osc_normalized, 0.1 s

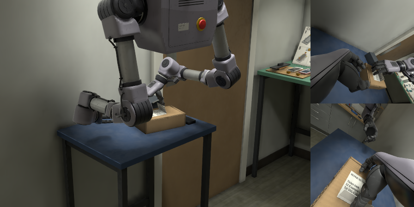R 331 -187 90, 0 0 -100, 21 98 0, 80, tips 10 -18 120, 23 74 125, 5 81 124, -14 85 122, -36 84 109. L 311 28 141, -24 -96 -17, -95 20 26, 36, tips 15 -21 125, 23 -72 126, 5 -72 125, -13 -72 122, -33 -72 110. Base. Camera -1146 1102 796, 71 -63 -33, -66 -75 0

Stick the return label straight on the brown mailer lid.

[0.000, -0.003, -0.001, 0.000, 0.000, 0.000, -0.64, 0.000, 0.000, 0.000, 0.000, 0.000, 0.000, 0.000, 0.000, 0.000, 0.000, 0.000, 0.000, 0.000, 0.000, 0.000, 0.000, 0.000, 0.000, 0.000, 0.000, 0.000, 0.26, 0.000, 0.000, 0.000, 0.000, 0.000, 0.000, 0.000, 0.000, 0.000, 0.000, 0.000, 0.000, 0.000, 0.000, 0.000, 0.000, 0.000, 0.000]
